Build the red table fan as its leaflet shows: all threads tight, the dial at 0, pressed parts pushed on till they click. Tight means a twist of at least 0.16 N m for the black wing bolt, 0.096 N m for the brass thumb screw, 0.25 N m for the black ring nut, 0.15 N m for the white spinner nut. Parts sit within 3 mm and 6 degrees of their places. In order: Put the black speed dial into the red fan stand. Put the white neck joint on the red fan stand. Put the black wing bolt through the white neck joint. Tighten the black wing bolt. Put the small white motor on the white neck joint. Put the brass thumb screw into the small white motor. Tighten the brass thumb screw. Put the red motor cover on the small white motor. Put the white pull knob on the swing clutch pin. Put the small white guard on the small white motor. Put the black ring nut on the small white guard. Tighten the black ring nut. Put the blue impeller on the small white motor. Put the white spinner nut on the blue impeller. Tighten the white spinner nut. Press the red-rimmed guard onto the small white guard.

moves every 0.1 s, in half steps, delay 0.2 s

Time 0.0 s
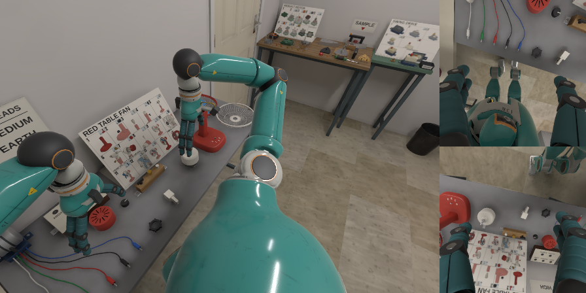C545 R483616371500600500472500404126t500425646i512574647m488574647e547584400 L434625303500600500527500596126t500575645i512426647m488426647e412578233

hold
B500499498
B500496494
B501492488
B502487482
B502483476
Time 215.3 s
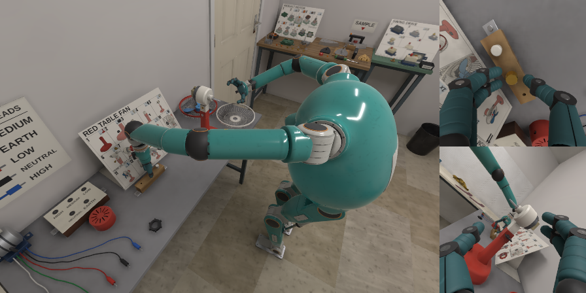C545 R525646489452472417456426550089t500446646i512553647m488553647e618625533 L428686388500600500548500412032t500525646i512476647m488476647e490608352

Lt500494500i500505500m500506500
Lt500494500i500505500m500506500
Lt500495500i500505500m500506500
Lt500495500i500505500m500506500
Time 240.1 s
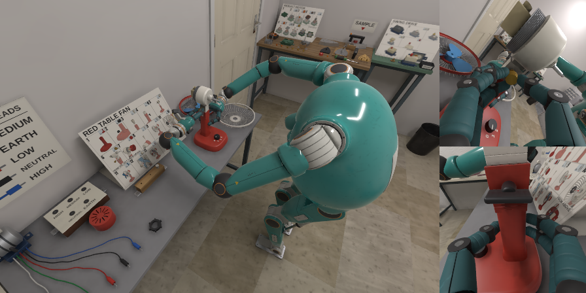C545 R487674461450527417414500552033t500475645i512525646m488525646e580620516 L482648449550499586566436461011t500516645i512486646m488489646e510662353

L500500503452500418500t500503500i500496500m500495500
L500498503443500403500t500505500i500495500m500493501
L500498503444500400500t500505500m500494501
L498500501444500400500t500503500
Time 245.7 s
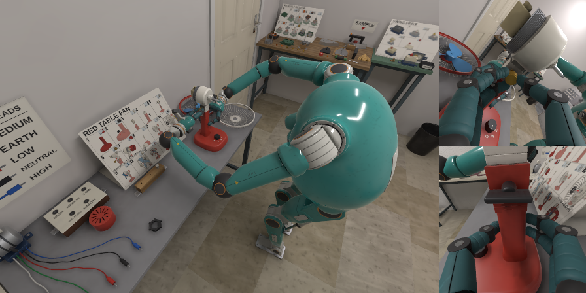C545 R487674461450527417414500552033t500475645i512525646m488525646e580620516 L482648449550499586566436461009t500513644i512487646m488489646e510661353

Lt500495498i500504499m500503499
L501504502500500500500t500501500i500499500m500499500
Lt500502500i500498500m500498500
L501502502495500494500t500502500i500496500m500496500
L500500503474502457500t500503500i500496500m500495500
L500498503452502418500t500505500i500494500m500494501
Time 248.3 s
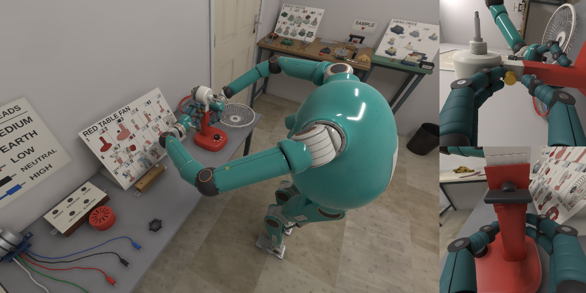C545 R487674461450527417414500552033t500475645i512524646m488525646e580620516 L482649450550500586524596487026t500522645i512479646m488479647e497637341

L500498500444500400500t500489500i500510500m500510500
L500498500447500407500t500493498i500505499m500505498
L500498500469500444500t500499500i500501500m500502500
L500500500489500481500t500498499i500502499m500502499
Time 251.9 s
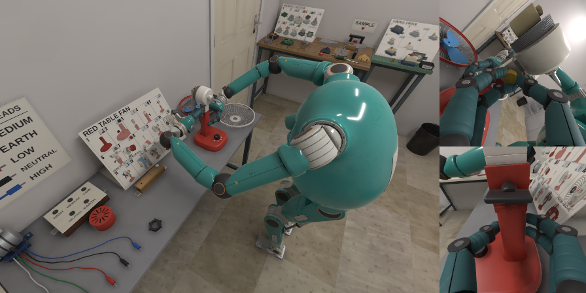C545 R487674461450527417414500552033t500475645i512525646m488525646e580620516 L482648450550499586562431463003t500512644i512484646m488500641e510661353

hold
Lt500479489i500526488m500497502
Lt500484493i500520492m500499501
Lt500495498i500507498m500501500
Lt500501500i500499500m500500499
Lt500502500i500498500m500498500
L498500501t500503499i500497499m500496500
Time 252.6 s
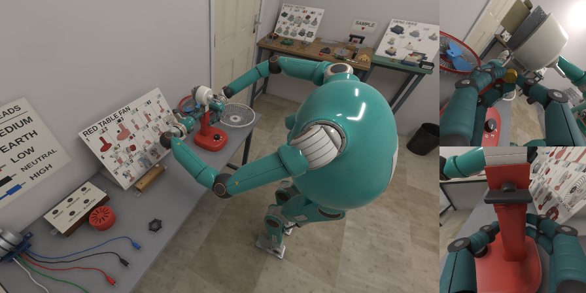C545 R487674461450527417414500552033t500475645i512525646m488525646e580620516 L482648450550500586566436461007t500514644i512482647m488498642e510662353

Lt500503500i500496500m500494501
Lt500506500m500485503
Lt500505501i500499500m500481504
Lt500504501m500482504
Li500501500m500493502
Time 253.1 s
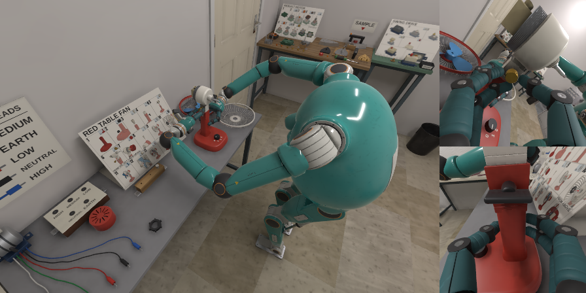C545 R487674461450527417414500552033t500475645i512525646m488525646e580620516 L482648450550500586566436461020t500519644i512479647m488486644e510662353

Lt500501501m500499501
L498498501m500502500
L497498502
L497498502
L497498502
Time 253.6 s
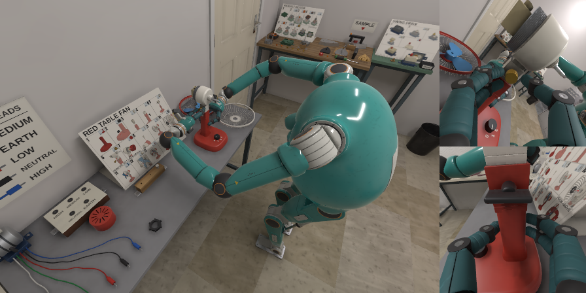C545 R487674461450527417414500552033t500475645i512525646m488525646e580620516 L482648450550500586566436461025t500521645i512479646m488479646e510661353

hold
hold
Lt500496500i500504500m500504500
Lt500495500i500510500m500510500
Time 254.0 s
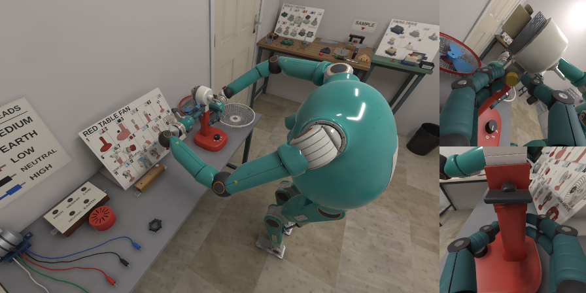C545 R487674461450527417414500552033t500475645i512524646m488525646e580620516 L481647450551500586566436461025t500521646i512480646m488479646e509661354

Lt500495500i500505500m500510500
Lt500495500i500505500m500505500
Lt500495500i500504500m500501500
Lt500492497i500507498m500507498
Lt500484492i500512495m500513494
Lm500514494
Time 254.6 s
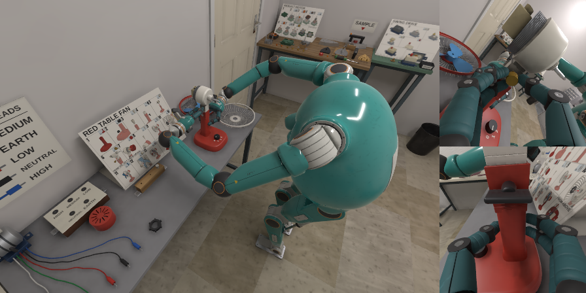C545 R487674461450527417414500552033t500475645i512525646m488525646e580620516 L481647450550500586566436461012t500515646i512487647m488486647e509661354

Lt500485494m500513495
Lt500486494
Li500509497
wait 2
L499502498514500522500
L499502498525500544500t500487495m500511496
L499502498530500550500t500486494
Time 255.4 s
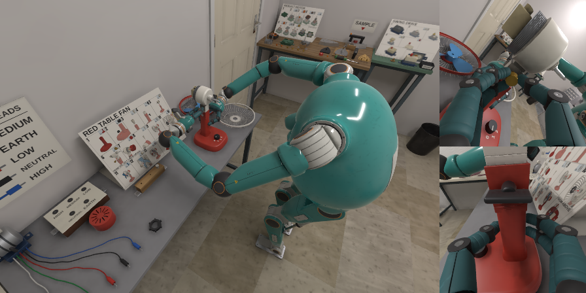C545 R487674461450527417414500552033t500475645i512525646m488525646e580620516 L481647450550500586567438460009t500515645i512489646m488488646e510661354

L500502500527500547500t500485493i500510495m500512495
L500500500517500530500t500484493i500513495
Li500514494
Lm500509496
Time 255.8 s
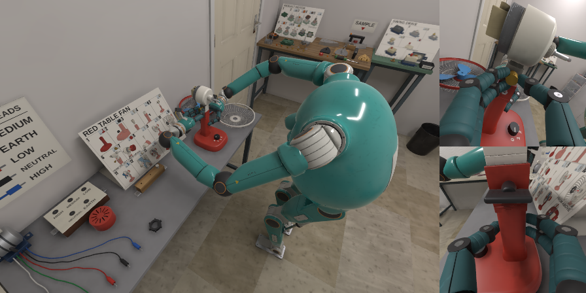C545 R487674461450527417414500552033t500475645i512525646m488525646e580620516 L481648450551499586583475451009t500514645i512487647m488491646e511662355

hold
hold
L497500500502500503500
L497500500505500511500
L500500500515500527500
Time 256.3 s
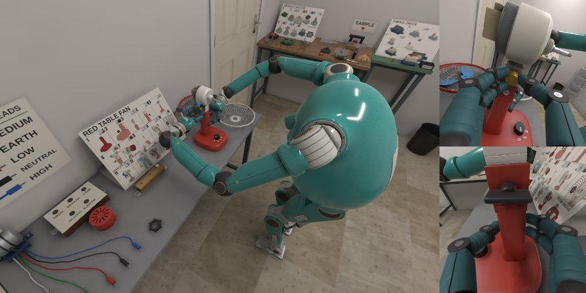C545 R487674461450527417414500552033t500475645i512525646m488525646e580620516 L481648450551499586584477450008t500515645i512487647m488491646e511662355

L500500500521500539500
L497500500516500528500
Lm500506497
L499498498502500503500
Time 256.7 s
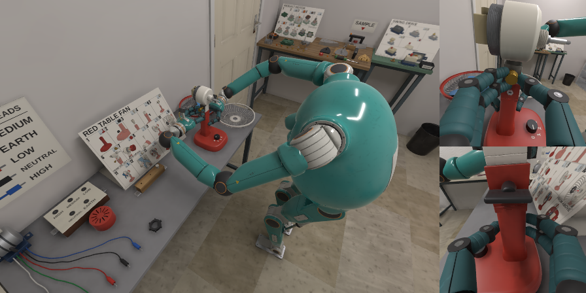C545 R487674461450527417414500552033t500475645i512524646m488525646e580620516 L481648450551500586586499449008t500514645i512486647m488493645e511663356

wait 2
Lt500489495i500512495m500504498
Lt500496499i500504499m500501500
Lt500501500i500499500m500499500
L499496498498500494500t500502500i500498500m500498500
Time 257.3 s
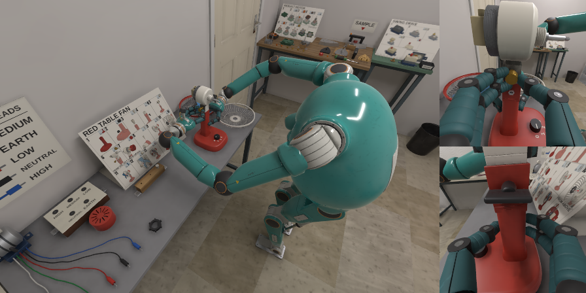C545 R487674461450527417414500552033t500475645i512524646m488525646e580620516 L481648450551500586586500449008t500514645i512486647m488492646e511663356

L498496501478500459500t500503500i500497500m500496500e499500498
L497496500455500422500t500504500i500496500m500495500
L497496500445500404500t500507499i500495499m500488500
L500498500442500401500t500496500i500506500m500497501
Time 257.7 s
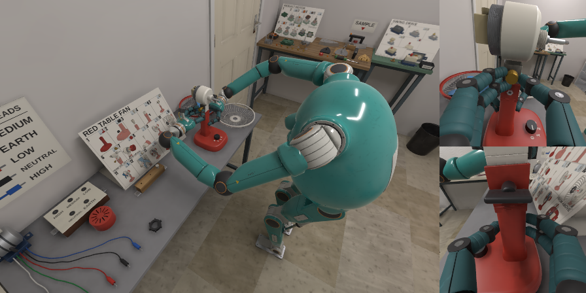C545 R487674461450526417414500552033t500475645i512524646m488525646e580620516 L481648450551499586583476451014t500518646i512483647m488490646e510662356

L500500500442500401500t500495500i500506500m500499501
L498502501448500409500t500493500i500505500m500499500
L498502501469500444500t500495500i500505500
L500502500489500481500t500495498i500505498m500505498
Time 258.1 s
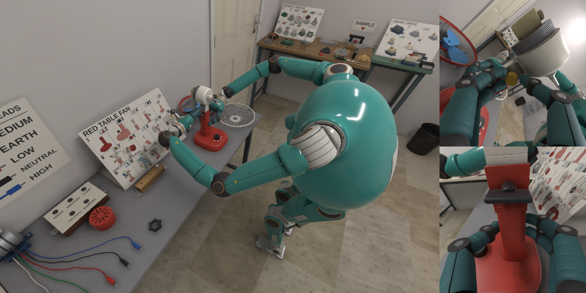C545 R487674461450527417414500552033t500475645i512524646m488525646e580620516 L481647450551499586531407481014t500516646i512486647m488484647e508659352

Lt500485493i500512495m500514496
Lt500478488i500518491m500519493
Lt500479489i500516492m500515494
L500500500504500505500t500478488i500517492m500516493
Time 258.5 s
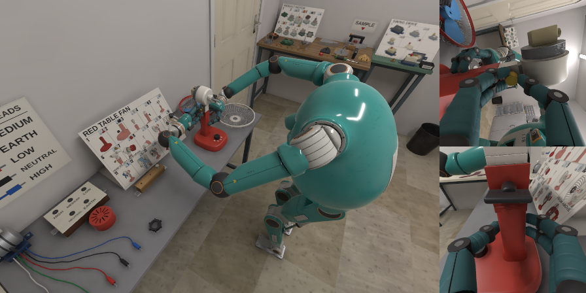C545 R487674461450527417414500552033t500475645i512525646m488525646e580620516 L481647450551499586523404486009t500514645i512489646m488487646e508659352

Rm500483495 L500502500516500528500
L500502500530500550500t500481490i500514494m500515494
L502502499536500563500t500484493i500511496m500512496
L500504500537500567500t500482491i500513494m500513495
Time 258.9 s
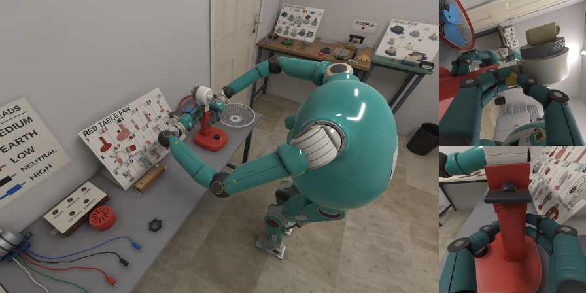C545 R487674461450527417414500552033t500475645i512525646m488525646e580620516 L481647450551499586537410478008t500513645i512489646m488488645e508660353

L500502500540500568500t500479490i500517493m500512495
L500502500540500568500t500478489i500519491
L498500501539500566500t500479489m500509496
L498498501536500563500t500480490m500506497
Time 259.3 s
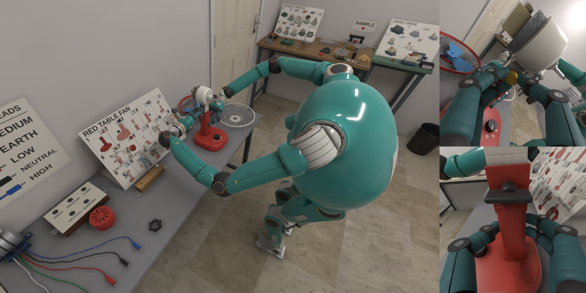C545 R487674461450527417414500552033t500475645i512525646m488525646e580620516 L482648450551499586573447456007t500514645i512486647m488492645e510662355

L498498501524500539500t500482491m500503498
hold
L497494500502500503500t500483492i500523490m500500499
hold
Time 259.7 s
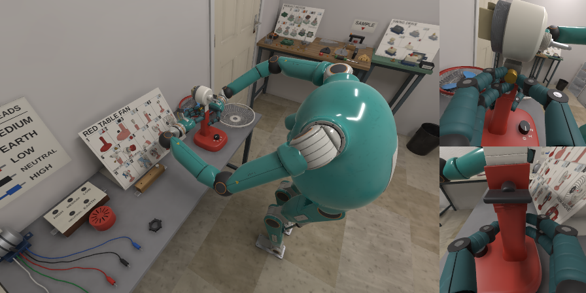C545 R487674461450527418414500552033t500475645i512525646m488525646e580620516 L481649450551499586585485450006t500512644i512484647m488495643e511663356

Rt500517495i500488497m500487497 Lt500487494i500518493m500501500
Rt500506498i500496499m500496499 Lt500496498i500506498m500501500
Rt500499500i500501500m500501500 Lt500501500i500499500m500499500
Rt500498500i500502500m500502500 Lt500502500i500498500m500498500
Rt500497500i500503500m500503500 Lt500503500i500497500m500496500
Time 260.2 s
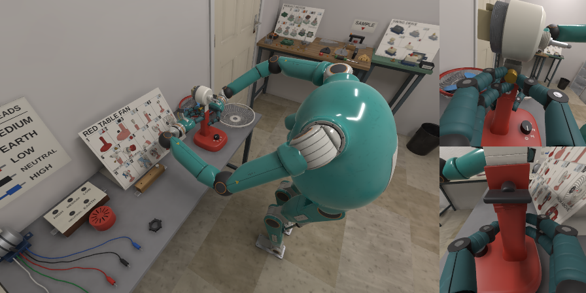C545 R487674462450527418414500552037t500472646i512526646m488527647e580620516 L481649450551500586585486450009t500514644i512482647m488495644e511663356

Rt500496500i500504500m500504500 Lt500504500i500496500m500495500
Rt500490500i500510500m500510500 Lt500508501i500493500m500484502
Rm500508500 Li500496500m500480503
Lm500480503
Lt500503500i500500499m500490501
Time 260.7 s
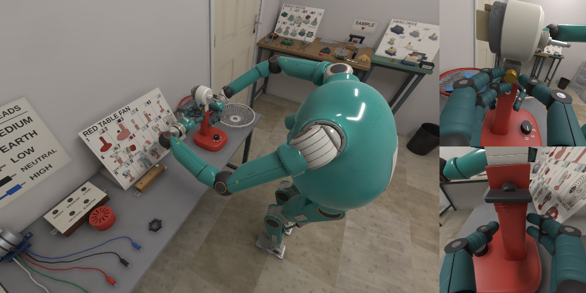C545 R487674462450527417414500552050t500466646i512533647m488533647e580620516 L481648450551499586585486450021t500520645i512477647m488486645e511662356

Lm500499500
Lt500501500m500504500
hold
hold
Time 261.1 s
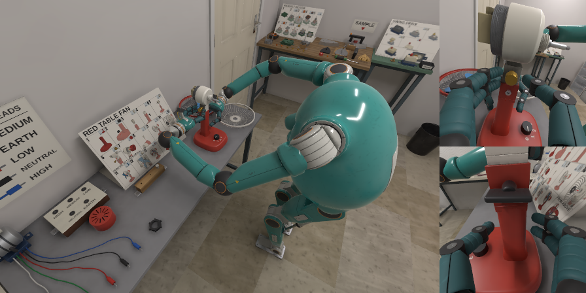C545 R487674462450527417414500552057t500462645i512537646m488536647e580620516 L481648450551499586585486450032t500524645i512477647m488474646e511663356

hold
R519488529497500502500 L492490469502500496500
R538476559494500505500t500496500i500504500m500504500 L485476436506502491500t500505500i500496500m500495500
R551464569487500509500t500488500i500513500m500513500 L492458424510504483500t500513500i500487500m500487500
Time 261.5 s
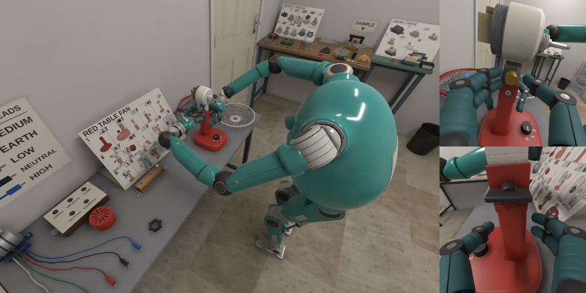C545 R487674462450526417414500551057t500462645i512537646m488537647e582620518 L481648449551499586585486449030t500524645i512477646m488477646e511663354

R557454565479500515500t500485500i500516500m500516500 L500444423513506473500t500521500i500479500m500479500
R566446566466500525500t500488500i500512500 L509438421516510461500t500525500i500474500m500474500
R572436564455500530500 L513434423519512451500t500525500i500473500m500473500
R571436557452500533500 L513440426521516445500t500519500
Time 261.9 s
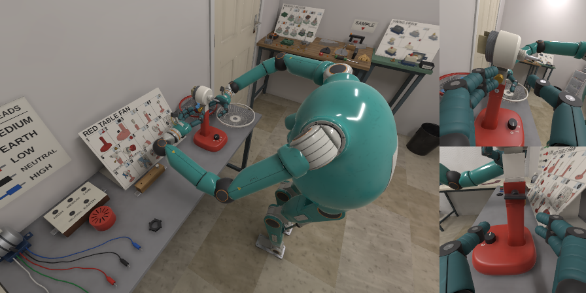C545 R501663478448506415415498552085t500448646i512551647m488551647e596621527 L480635430552480583579474444068t500543646i512458647m488458647e513665346

R564438550456500532500e545532511 L508448430522520439500
R549454536466500525500e528524504 L501460434523524436500
R531468522476500518500e516518501 L498468440524528438500
R515484511485500511500 L496478444526530441500
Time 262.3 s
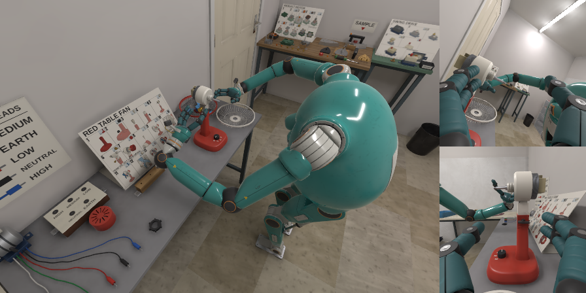C545 R514651489450472418415496553089t500446646i512552647m488553647e607628530 L482624416548450572557455431104t500562646i512440647m488440647e520671342

R506494505 L494482448526532444500
L492484452528536447500
L491488454529538449500
L490494455532540452500
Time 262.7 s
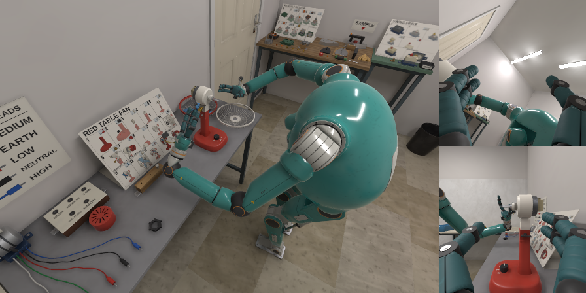C545 R518647491452462421416495554089t500446646i512552647m488553647e608629530 L480618403534421550516452414106t500562646i512439647m488439647e529678344

L486496458534540455500
L485498459535542457500
L485500459538544460500
L482504461540546463500
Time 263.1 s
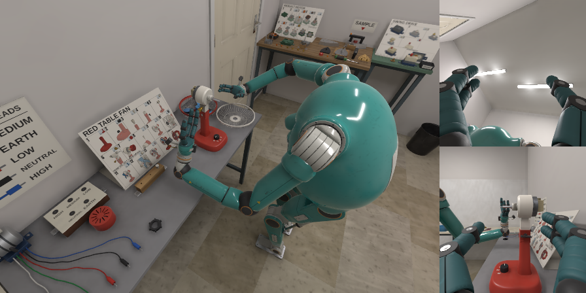C545 R518647491452462421416495554089t500446646i512552647m488553647e608629530 L477616392513403522474476407106t500562646i512439647m488439647e538684348

L480508463541546468500
L478510464543546471500
L477512465545546474500
L475514466548546477500
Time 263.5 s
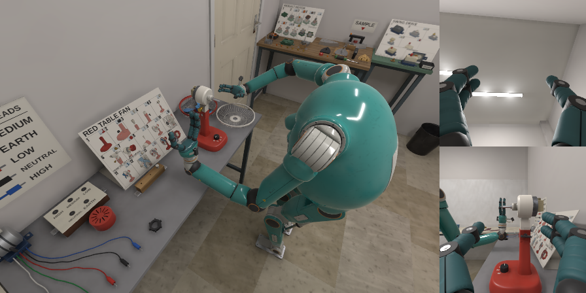C545 R518647491452462421416495554089t500446646i512552647m488553647e608629530 L472618382488401492440514421106t500562646i512439647m488439647e546687355

L472518466550544480500
L470522465553542484500
L467524465552542486500
L464528464553542488500
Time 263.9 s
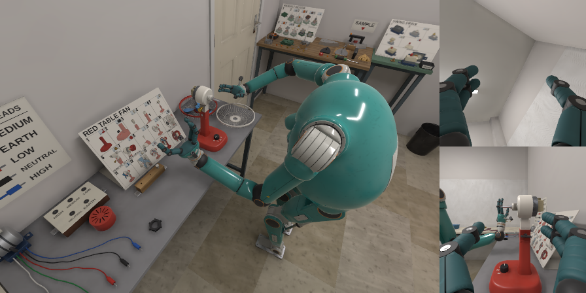C545 R518647491452462421416495554089t500446646i512552647m488553647e608629530 L464622373462415462422551463106t500562646i512439647m488439647e552688362

L462532466556542489500e514500522
L458538466558540492500
L454544464558536492500
L448550464560534493500
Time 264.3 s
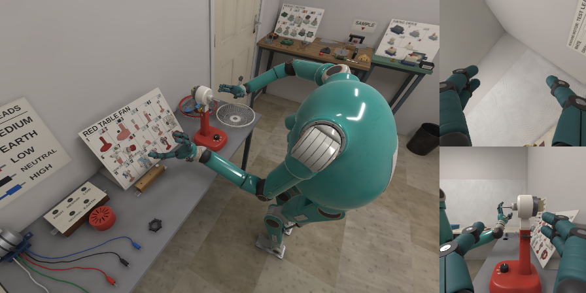C545 R518647491452462421416495554089t500446646i512552647m488553647e608629530 L455630365441439447423562514106t500562646i512439647m488439647e555688367

L442558465561532495500
L435568466562530494500
L431576467563528491500
L427584469562522489500
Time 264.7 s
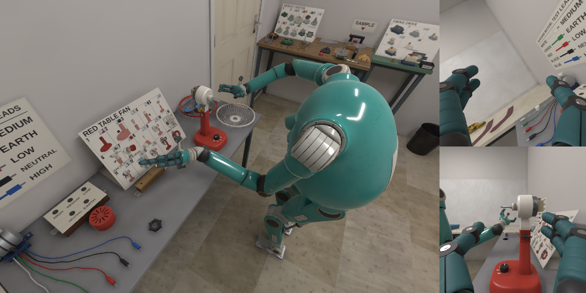C545 R518647491452462421416495554089t500446646i512552647m488553647e608629530 L443641358427464442433551553106t500562646i512439647m488439647e554687372

L424592471561516488500e460484510
L423594477557510486500
L424592481551506485500
L431588487543502484500
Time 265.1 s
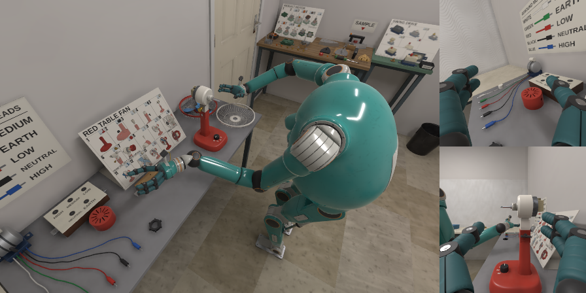C545 R518647491452462421416495554089t500446646i512552647m488553647e608629530 L427661352416496445446523581106t500562646i512439647m488439647e545683375

L437582492535498480500
L448570496527496480500
L459556498521496485500
L472540499515496489500
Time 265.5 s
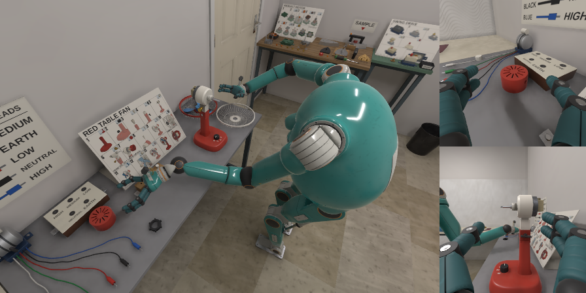C545 R518647491452462421416495554089t500446646i512552647m488553647e608629530 L411680349418523448448504585106t500562646i512439647m488439647e532677376

L483522497508498494500
L493510500
L497502500500500497500
hold
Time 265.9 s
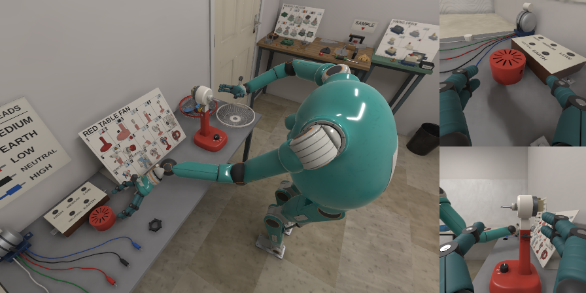C545 R518647491452462421416495554089t500446646i512552647m488553647e608629530 L406688349421533449446500584106t500562646i512439647m488439647e527673375

L500500500
L498502497t500497500i500503500m500503500
L482508479501496502500t500494501
L465516459502492503500t500497500i500502500m500502500
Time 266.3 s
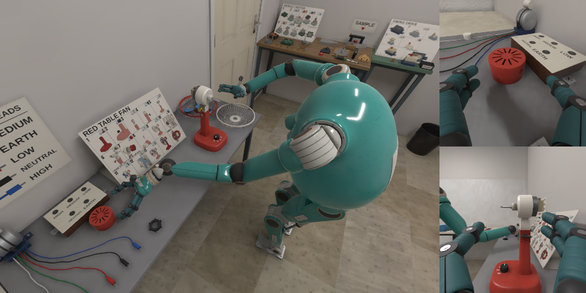C545 R518647491452462421416495554089t500446646i512552647m488553647e608629530 L406688349421534449446500584105t500562646i512440647m488440647e527673375

L458520456501494502500t500495501i500504501m500504501
L461518464t500501499i500501500m500501500
L471512477t500498500i500504500m500504500
L481508484500500500500t500502499i500499499m500499499
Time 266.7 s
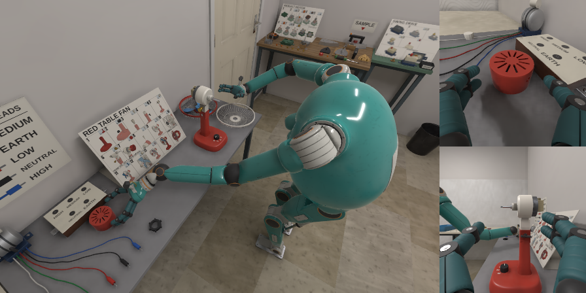C545 R517647491452462421416495554089t500446646i512552647m488553647e608629530 L398691341423533446442499582097t500557646i512443647m488443647e517667369

L487504492
L491504494m500497500
L495504496
Lt500502500i500499500
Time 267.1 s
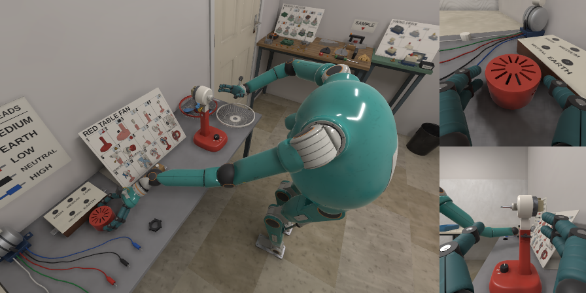C545 R518647491452462421416495554089t500446646i512552647m488553647e608629530 L394693338423533446442499582098t500558646i512443646m488443646e513664366

hold
L500500500t500496500i500505500m500504500
Lt500488500i500513500m500512500
Lt500489500i500513500
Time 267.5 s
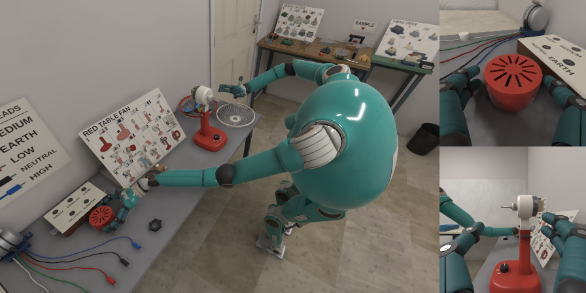C545 R518647491452462421416495554089t500446646i512552647m488553647e608629530 L394693338423533446442499582098t500557646i512443646m488442647e513664366

Lt500492500i500512500m500512500
Lt500502500i500501500m500505500
Lt500506500i500501500m500501500
Lt500492500i500509500m500507500
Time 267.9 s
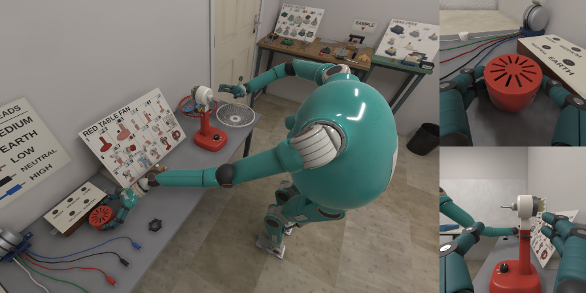C545 R518647491452462421416495554089t500446646i512552647m488553647e608629530 L394693338423533446442499582079t500550646i512454646m488454647e513664366

Lt500476498i500522498m500521498
L500498500t500465494i500529495m500528495
L500486500
L500474500t500465493i500528495m500527495
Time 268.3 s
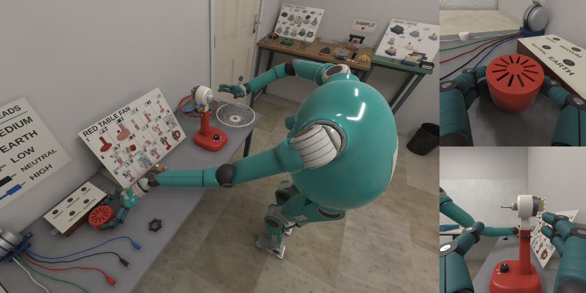C545 R518647491452462421416495554089t500446646i512552647m488553647e608629530 L394693338423533446442499582075t500549646i512457646m488457647e513664366

L500460500t500466494i500527495m500526495
L500452500t500468495m500525496
L498448501t500469495i500526496
L498450501t500470495i500525496m500524496
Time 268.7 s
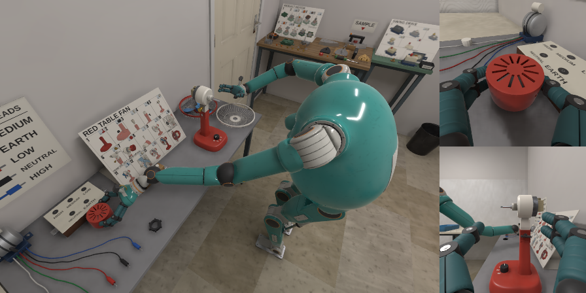C545 R518647491452462421416495554089t500446646i512552647m488553647e608629530 L394684337423533446442499582074t500549645i512457646m488457646e514664368

L500468500
L500490500t500470496m500523497
hold
hold
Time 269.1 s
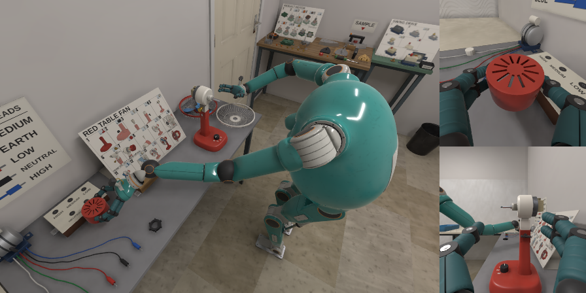C545 R518647491452462421416495554089t500446646i512552647m488553647e608629530 L394678338423533446442499582075t500549645i512457646m488457647e514663370

L500462530471504501500
L501426562441510501500t500471496i500524496
L503418572431512501500
L507428567430510502500
L511436559429506505500
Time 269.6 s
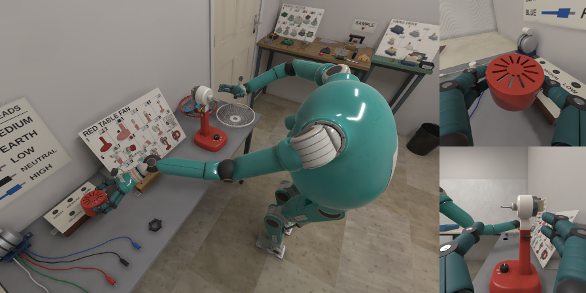C545 R518647491452462421416495554089t500446646i512552647m488553647e608629530 L394668346420517443446522581075t500549645i512457646m488457647e515664372

L514444557430506507500
L517448554432504508500
L520452555430502509500
L524454552431500511500
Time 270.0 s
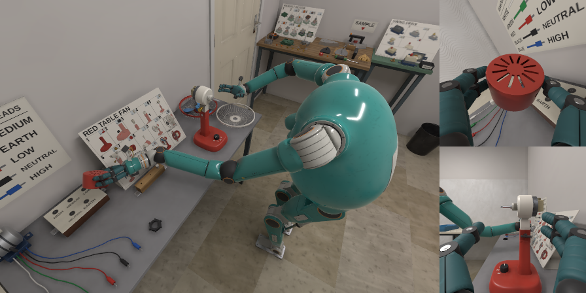C545 R518647491452462421416495554089t500446646i512552647m488553647e608629530 L397652361417479448448563558075t500549645i512457646m488457647e517667370

L524458549432500515500
L523462545431500518500
L524468542431498518500
L526470538433498520500e491498447
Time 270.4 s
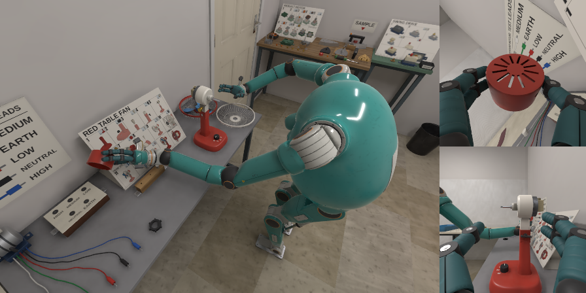C545 R518647491452462421416495554089t500446646i512552647m488553647e608629530 L402642372421451464441577524075t500549645i512457646m488458647e518669364

L526472535434500521500e488494439
L524476529435502523500
L523478528435502526500
L521482525435502526500
